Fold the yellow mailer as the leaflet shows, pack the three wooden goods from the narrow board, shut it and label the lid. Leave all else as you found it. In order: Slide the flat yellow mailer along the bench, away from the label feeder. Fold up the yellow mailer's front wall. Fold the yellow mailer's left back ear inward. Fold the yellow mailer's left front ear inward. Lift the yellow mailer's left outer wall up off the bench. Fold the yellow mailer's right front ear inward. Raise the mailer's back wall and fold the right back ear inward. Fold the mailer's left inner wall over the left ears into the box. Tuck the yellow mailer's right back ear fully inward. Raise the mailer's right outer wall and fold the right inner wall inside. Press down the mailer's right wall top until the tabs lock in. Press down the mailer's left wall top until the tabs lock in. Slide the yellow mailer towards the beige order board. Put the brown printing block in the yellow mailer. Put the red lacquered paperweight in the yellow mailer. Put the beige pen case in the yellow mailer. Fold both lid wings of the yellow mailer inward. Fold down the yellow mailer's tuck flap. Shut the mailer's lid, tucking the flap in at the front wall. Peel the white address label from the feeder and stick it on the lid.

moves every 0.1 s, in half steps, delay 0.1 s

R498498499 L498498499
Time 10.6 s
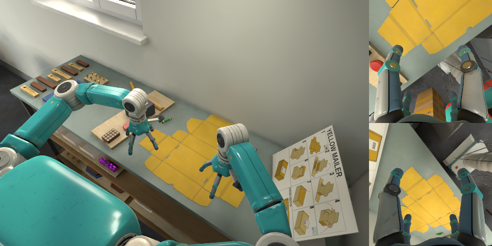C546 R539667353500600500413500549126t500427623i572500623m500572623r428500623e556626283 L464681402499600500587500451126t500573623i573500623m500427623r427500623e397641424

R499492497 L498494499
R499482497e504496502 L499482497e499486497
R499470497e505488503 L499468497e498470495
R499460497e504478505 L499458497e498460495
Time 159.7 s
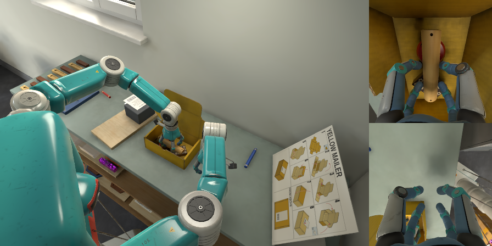C546 R530684371500600500402500482041t500472623i527500623m500527623r473500623e515621300 L493713424500600500480500598050t500532623i532500623m500468623r468500623e433626445

L496400503
L487384507
L467386523497500496500e446430525
L441400543496500495500
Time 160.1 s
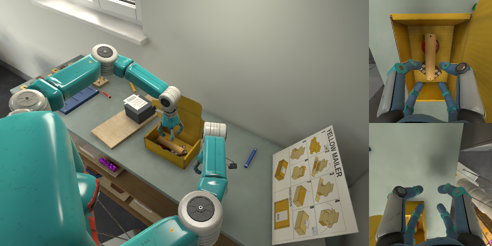C546 R530684371500600500402500482043t500472623i528500623m500528623r472500623e515621300 L492691425500600500480500598050t500532623i532500623m500468623r468500623e429616448

L422416558493500496500
L415428566493500496500
L412434567494500494500
L413436565494500494500
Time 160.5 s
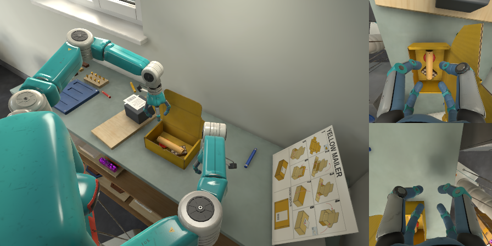C546 R529684371500600500402500482044t500472623i528500623m500528623r472500623e515621300 L476674438504600495480506598050t500532623i532500623m500468623r468500623e408604456

L428446555495500497500
L447458540496500498500
L471476521
hold
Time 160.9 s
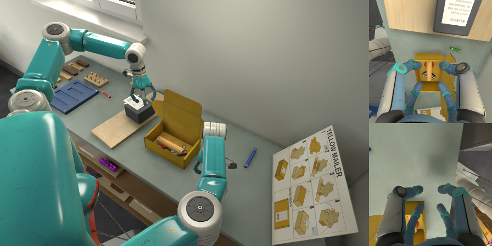C546 R529684371500600500402500482044t500472623i528500623m500528623r472500623e515621300 L462664449507599492480509598050t500532623i532500623m500468623r468500623e388600457

hold
hold
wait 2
R496496498
R496494495
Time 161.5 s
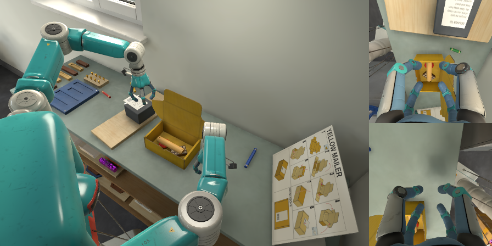C546 R529684371500600500402500482044t500472623i528500623m500528623r472500623e515621300 L462663449507599492480509598050t500532623i532500623m500468623r468500623e386600457

hold
R498496499
hold
hold
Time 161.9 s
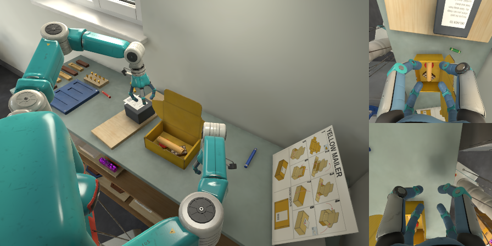C546 R529683370500600500402500482044t500472623i528500623m500528623r472500623e516621299 L462663449507599492480509598050t500532623i532500623m500468623r468500623e386600457

R499498497 L501496498
B500500502
R498498495 L501498498 B501500504
R498498495500502500500 L499498497 B501500507
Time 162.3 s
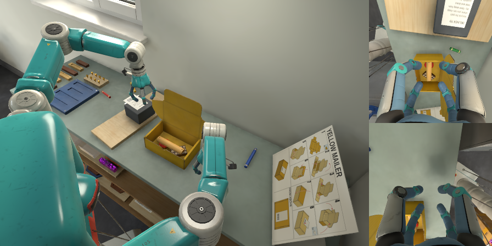C546 R529683370500600500402500482044t500472623i528500623m500528623r472500623e516621299 L462663449507599492480509598050t500532623i532500623m500468623r468500623e387600457

R498498495 L500498496 B501500510
R496496491 L501496494500502500500 B502500511
R498496487500502500500 L506496494500504500500 B502501512
R504498484500504500500 L513498493500504500500 B502501513
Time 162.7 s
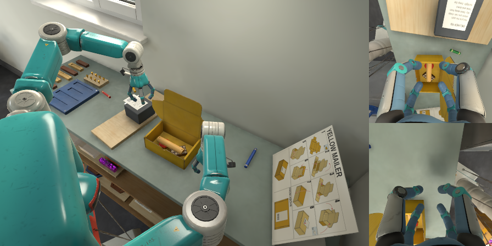C546 R528683372500600500402500480044t500472623i528500623m500528623r472500623e518621300 L460663449507599492478509597050t500532623i532500623m500468623r468500623e385600456

R501496480500504500500 L514496491500504500500 B502502515
R501496478500506500500 L515496490500504500500e518496500 B503503515
R504496475500506500500 L518498487500506500500e522496501 B503503516
R506498472500506500500 L523498487500508500500 B503504516
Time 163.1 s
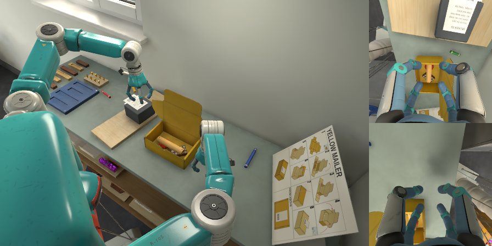C546 R528683373500600500402500480044t500472623i528500623m500528623r472500623e522621301 L459663450507599492477509597050t500532623i532500623m500468623r468500623e383600455

R505498469500506500500 L524498488500508500500 B503505517
R504496471500508500500 L524496485501506498500 B503506518
R505498469500508500500 L526496485501506498500 B503507518
R505498464500508500500 L528496485500508500500 B504507519
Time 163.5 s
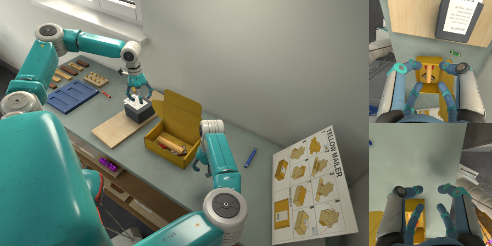C546 R528683374500600500402500479044t500472623i528500623m500528623r472500623e528620301 L458663450507599492476509597050t500532623i532500623m500468623r468500623e382600454

R508496464500508500500 L531498485500510500500 B503508519
R508496464500508500500 L532498483500510500500 B502509518
R505498460500510500500 L530496482500508500500 B502510521
R505498460500510500500 L527496483500508500500 B502511522
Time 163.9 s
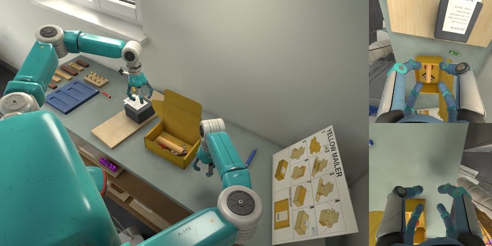C546 R528683374500600500402500478044t500471623i528500623m500528623r472500623e536619302 L459663450507599492477509597050t500532623i532500623m500468623r468500623e383601453

R506498463500508500500 L531498485500510500500 B501513521
R507496461500508500500 L534498482500510500500 B501514521
R506496458500510500500 L533496481500508500500 B501515523
R506496458500510500500 L532496483500508500500e535498498 B500516521
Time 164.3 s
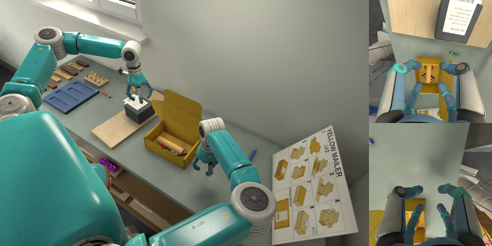C546 R528683375500600501403500478044t500471623i528500623m500528623r472500623e543618304 L458663451507599492476509597050t500532623i532500623m500468623r468500623e382602451

R508498459500510500500 L534498482500510500500e538496497 B500517521
R508498459500510500500 L533496481501510498500 B501518523
R507496461500508500500 L531498485501510498500 B501519520
R510498460498510499500 L538498484500510500500 B500520516
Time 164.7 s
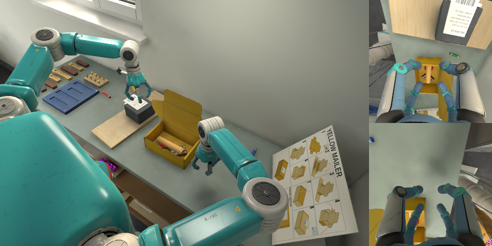C546 R528683376500600501403500477044t500471623i528500623m500528623r472500623e550618307 L457663451508599492475509596050t500532623i532500623m500468623r468500623e381602448

R511498454500510500500 L541496479500510500500 B499521517
R506496455500510500500 L532496478500510500500 B499522518
R504496463500508500500 L525496484500508500500 B500523519
R504498471500508500500 L524498488500508500500 B500524518
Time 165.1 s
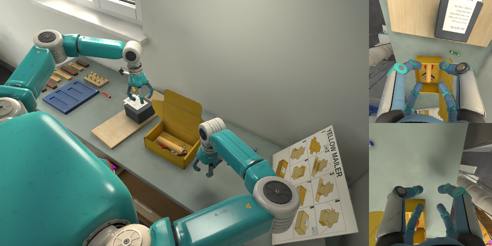C546 R528683374500600500402500479044t500471623i528500623m500528623r472500623e556617307 L459663450507599492477509597050t500532623i532500623m500468623r468500623e384603447

R507498470500508500500 L529498488500508500500 B500525514
R508496464500508500500 L530496482500508500500 B500526515
R505496464500506500500 L525496484501508498500 B500527514
R504496471500506500500 L523498487501508498500 B500528512
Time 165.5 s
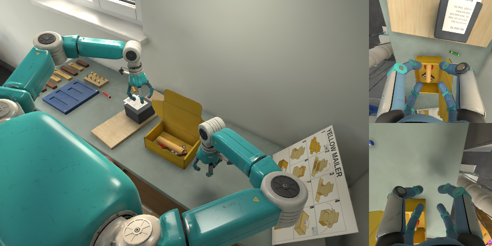C546 R529683374500600501402500479044t500471623i528500623m500528623r472500623e561616310 L459663450507599492477510597050t500532623i532500623m500468623r468500623e384603445

R503498472500508500500 L522498489500506500500 B500528513
R503498477500506500500 L517496489500504500500 B500529512
R502496479500504500500 L515496490500504500500 B499529510
R501496480500504500500 L515498490500504500500e515496497 B499530510
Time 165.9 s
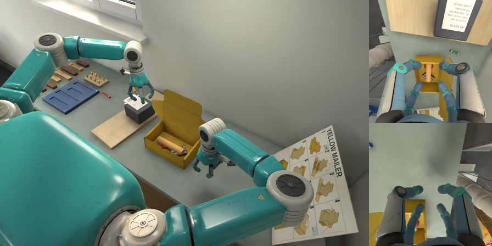C546 R529683373500600500402500480044t500471623i528500623m500528623r472500623e564615310 L460663450507599492478510597050t500532623i532500623m500468623r468500623e385604443

R502496483500504500500 L512498490500504500500 B500530512
R501498489 L506498497 B500530510
R501498489500502500500 L508498498500502500500 B500531503
R502498483500504500500 L513494493500504500500 B500531503
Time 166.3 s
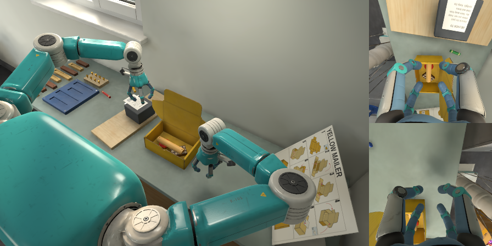C546 R529683373500600500402500480044t500471623i528500623m500528623r472500623e565615311 L460664450507599491478510597050t500532623i532500623m500468623r468500623e385603442

R502498488 L511494492
R501498494
L500498500
R499496497500502500500 L501498498
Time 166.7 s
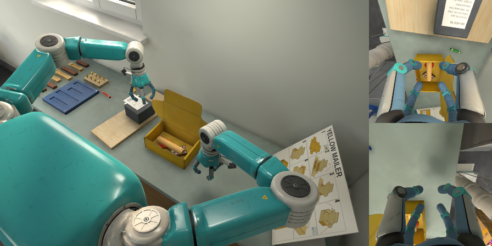C546 R529683371500600500402500481044t500471623i528500623m500528623r472500623e566614309 L462663449507599491479510597050t500532623i532500623m500468623r468500623e387604442

L501498498500502500500
R498496499500500500500
hold
L499498497
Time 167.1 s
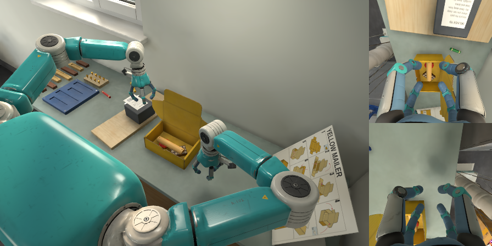C546 R529683371500600500402500482044t500471623i528500623m500528623r472500623e566614309 L462663449507599491480510597050t500532623i532500623m500468623r468500623e387604442

R499498497
R500498496
R499494502500496500500 Lt500497500i497500500m500503500r503500500 B500500500
R500482525502480501500 L502498505t500495499i494500499m500506499r506500499
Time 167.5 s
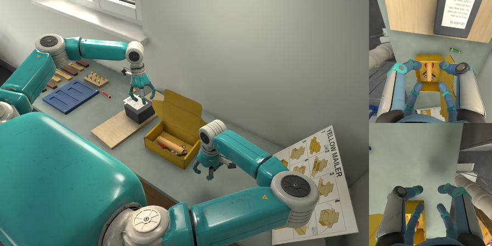C546 R529683371500600500402500482044t500471623i528500623m500528623r472500623e566614309 L462664449507599491480510597050t500532623i532500623m500468623r468500623e387604441

R501468550505462503500 L507498513498500499500t500498500i497500500m500503500r503500500
R504454573507442504500 L512500516496500498500t500495498i493500498m500507498r507500498
R506442587507428504500 L512500520497500496500t500501500i501500500m500500501r500500501
R506440596507424504500 L513500523
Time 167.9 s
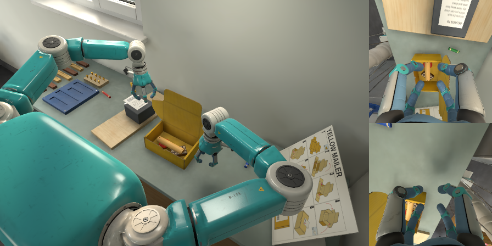C546 R530676383497600503414499450044t500471623i528500623m500528623r472500623e564613315 L464664452508599490480512597040t500527622i526500622m500474622r473500622e389605441

R507442597509422505500 L513502523497500496500i503500501
R514452589511418506500 L516500522
R520464581511416506500 L516500520496500498500m500499500r499500500
R529482574510414503500 L514500521
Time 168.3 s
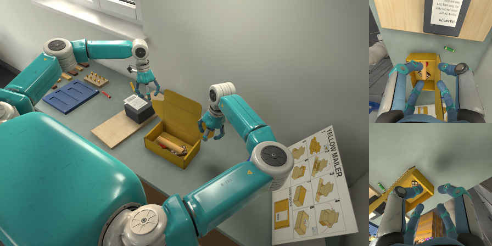C546 R532665404490599506457501410044t500471623i528500623m500528623r472500623e558612328 L467665457510599488480514597043t500529623i528500623m500472623r472500624e393607441

R533496565510416503500 L512500520499500497500
R531504548509430505500 L511500517499500497500
R525502534507448504500 L508498511
R514500516504470500500 L503498506498500499500
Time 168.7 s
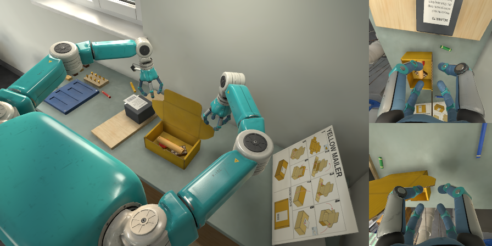C546 R539665417483598505511507401044t500471623i528500623m500528623r472500623e550615340 L470666462511598486480516597044t500529623i529500623m500471623r471500623e397610440

hold
hold
hold
R496510498t500504500i495500500m500495500r505500500 L500508496503498499500t500497500i496500500m500505500r505500500
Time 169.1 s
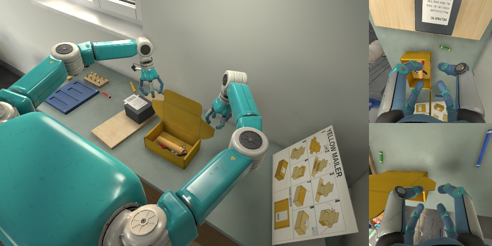C546 R540665418483598505520508402044t500471623i528500623m500528623r472500623e548615343 L470666462511598485480517597044t500529623i529500623m500471623r471500623e399610439

R492526498503502499500t500504499i493500498m500493498r507500498 L500524491t500496500
R489540499t500514494i479500491m500479491r521500491 L501540489503500499500t500496500i496500500
R489544499t500503499i495500498m500495498r505500498 L504546488t500497499i496500499m500505498r505500498e497520501
R490540502t500510496i486500494m500487494r513500494 L505540491501500498500t500492497i488500496m500512495r513500495e503512499
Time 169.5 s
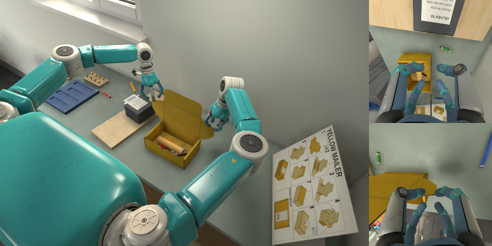C546 R538671418483598506519509402023t500480620i516500619m500516619r484500619e548618342 L471672461512598487480515597036t500525623i525500623m500476623r476500623e398613440

R493530501t500495503i509500504m500509504r491500504 L503528495t500499500i497500499m500504499r504500499e504510500
R496514498501500498500m500509504 L502514496t500496499i493500498m500508498r508500498e501508498
Rm500510505r490500505 Lt500503502i505500502m500494502r493500502e500504500
Li505500502m500494502
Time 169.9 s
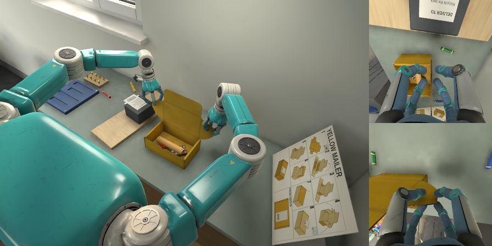C546 R537677419484598506519509402030t500478622i520500622m500521622r479500622e548622342 L472678460513598487480515597024t500521622i518500621m500483621r484500621e398615440

R496498500i502500501 L496496498r493500502
R497496501
hold
Rt500503500i496500500m500496500r504500500 Lt500496500i497500500m500503500r503500500
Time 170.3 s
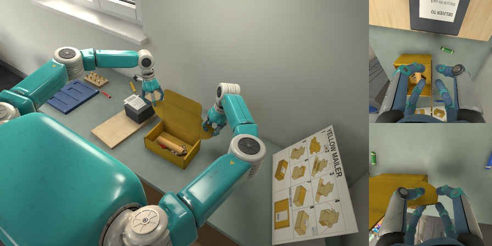C546 R537677419484598506519509402034t500476623i524500623m500523623r477500623e548622342 L472678460513598487480515597033t500523623i523500623m500477623r477500623e398615440

Rt500504500i495500500m500495500r505500500 Lt500495500i496500500m500504500r504500500
Rt500504500i495500500m500495500r505500500 Lt500495500i496500500m500505500r504500500
Rt500504500i495500500m500494500r506500500 Lt500495500i496500500m500505500r504500500
Rt500504500i495500500m500494500r506500500 Lt500495500i496500500m500505500r504500500
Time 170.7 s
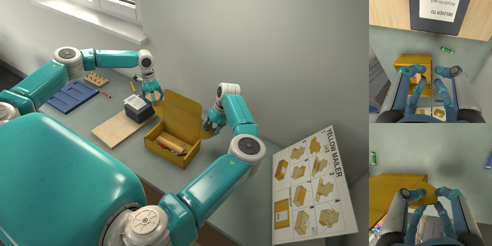C546 R537677419484598506519509402025t500480623i519500623m500519623r481500623e548622342 L472678460513598487480515597024t500518623i520500623m500481623r480500623e398615440

Rt500504500i495500500m500494500r506500500 Lt500495500i495500500m500505500r504500500
Rt500504501i495500500m500494500r506500500 Lt500495500i495500500m500505500r505500500
Rt500504501i495500500m500494500r506500500 Lt500495500i495500500m500505500r505500500
Rt500505500i495500500r505500500 Lt500495500i495500500m500505500r505500500
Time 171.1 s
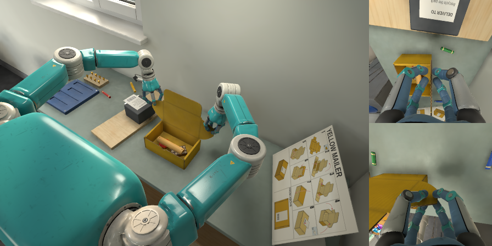C546 R537677419484598506519509402014t500485623i514500623m500513624r487500624e548622342 L472678460513598487480515597013t500513623i515500623m500486623r485500623e398615440

Rt500506499i495500499m500496499r504500499 Li495500500m500505500r505500500
Rt500503498i495500498m500494497r506500497 Li495500500r505500500
Rt500506496i490500494m500489493r512500493 Lt500496498i495500497m500505497r505500497
Rt500509494i485500490m500484489r517500489 Lt500492495i490500494m500511493r509500494
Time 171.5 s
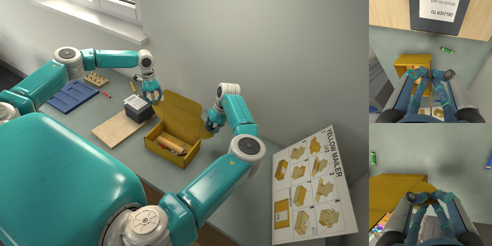C546 R537677419484598506519509402007t500490623i511500623m500509624r490500624e548622342 L472678460513598487480515597006t500510624i511500624m500490624r489500623e398615440

Ri485500490m500485490 Lt500490494i488500492m500513492r511500493
Lm500511493
Rt500508495 Lt500490494i487500492m500514492r512500493
R497496496500504500500i485500491m500485491 L499496497500496500500i486500492m500515491r513500492
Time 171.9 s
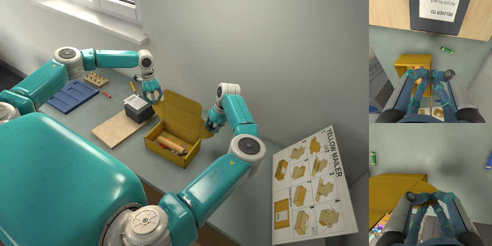C546 R537677419484598506519509402003t500491621i509500622m500507622r492500622e548622342 L472678460513598487480515597003t500508622i509500622m500492622r491500622e398615440

R495496493500516500500r516500490 L495496493502484501500t500489493i486500491m500515490
R489496487501532498500t500509495m500484490 L492496485502468501500r513500492
R481496481501552498500 L491496475502448501500i485500491m500516490
R474496477501566498500i484500490 L490496468502432501500i486500491
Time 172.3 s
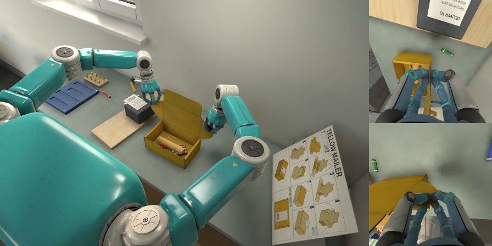C546 R536677417486599509502509400002t500492621i509500622m500507622r492500622e550621340 L471678458514599490463514592002t500508622i508500621m500492622r492500621e396614441

R468494479501576498500 L493494462503424499500
R464494483501582498500 L498494461503418499500
R461496488501584498500 L505496460502416501500e505472496
R461496493499584497500 L512498461500416500500e520472492
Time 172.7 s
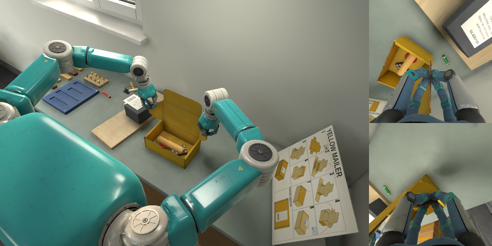C546 R529677413494599515448510415002t500492621i509500622m500507622r492500622e554619335 L470678451516599502419512558002t500508622i508500621m500492622r492500621e391610442

R462496498501582498500 L514496465500418500500
R464498504501578498500 L517498468500424500500
R468496508501570498500 L519498474502430501500
R472496510501564498500 L520496479503436499500
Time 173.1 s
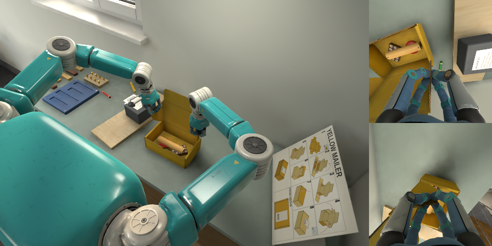C546 R522677414505599515410511459002t500492621i509500622m500507622r492500622e551617339 L473678444512599510401511504002t500508622i508500621m500492622r492500621e396605440

R476496512500562500500 L520496484501438498500
R478498511503558499500 L517498484503442499500e535492485
R482504500511536492500 L507504483510464494500e519486490
R486510484520514488500e510494490 L492512480518486487500t500488492i487501492r513501492
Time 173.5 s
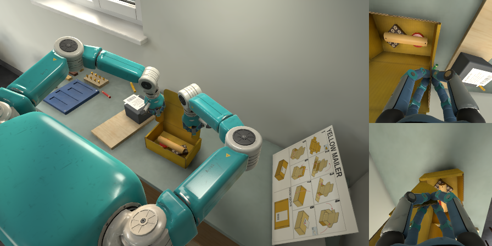C546 R517678416513598513401513500002t500492621i509500622m500507622r492500622e545617345 L477678440507598517408513463003t500508622i508500621m500492622r492500621e404604437

R485512476525502484500r517500489e517492482 L483514477525496484500e489494503
R485514474526500482500 L481516476527500483500e490490502
R486518475527498483500 L482520479527502483500
R488520476526494482500 L482522479528506485500
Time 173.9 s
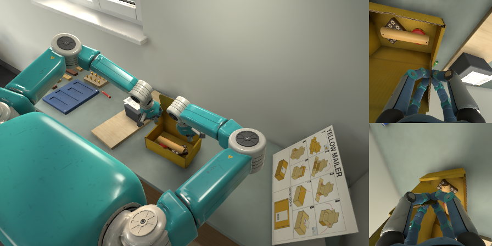C546 R514681412525592530403524505002t500492621i509500622m500507622r492500622e548616343 L475682436518592535411531466003t500508622i508500621m500492622r492500621e402601437

R490520476525490479500 L480524482530508486500t500488493i487501493r512501493
R490522476525488479500 L481524485530510486500i487501493r512501493
R491522479522490480500 L484524487527510487500i488501493r512501493
R493518483518492483500 L488520489524508490500i488501492m499517489r512501493
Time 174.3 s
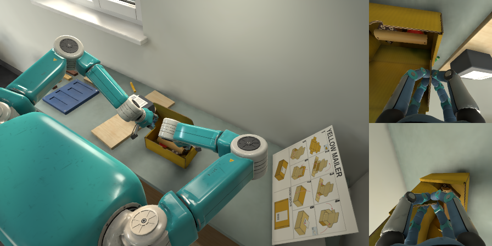C546 R512686407534580549408538503002t500492621i509500622m500507622r492500622e550619340 L471686433531580552413546481003t500508622i508500621m500492622r492500621e403603437

R496508491511496488500 L492512494i487501492m499517489r512501493
R497500496 Li487501492m499517489r512501493
L498500499i488501492m499517489r512501492
Li488501492m499517489r512501493
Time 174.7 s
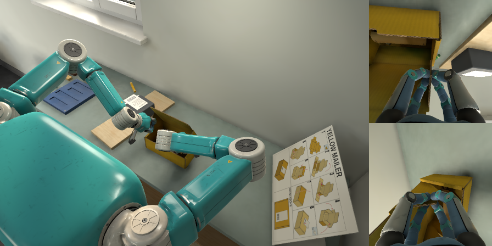C546 R512688406539574555410544503002t500492621i509500622m500507622r492500622e549622341 L470688432535575557415550487003t500508622i508500621m500492622r492500621e404606437

Lt500491495i490501495m499513493r509501495
Lt500497499i497500499m500505498r503500499
Ri484499490m501485491r517499489 L496500500t500501500i501500500m500499500r499500500
L494500499t500502500i502500500m500498500r498500500
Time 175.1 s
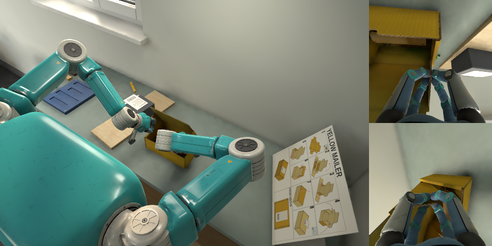C546 R512688406539574555410544503002t500492621i509500622m500507622r492500622e549622341 L470688432535574557415550487004t500508622i509500622m500491622r491500622e404606437

L491502495t500503500i503500500m500497500r497500500
L487504482500500500500t500504500i504500500m500496500r496500500e505502498
L483500468499498497500t500514500i514500501m500487500r487500501e509502496
Re499496502 L480476453490486490500t500516500i514500501m500486500r487500501
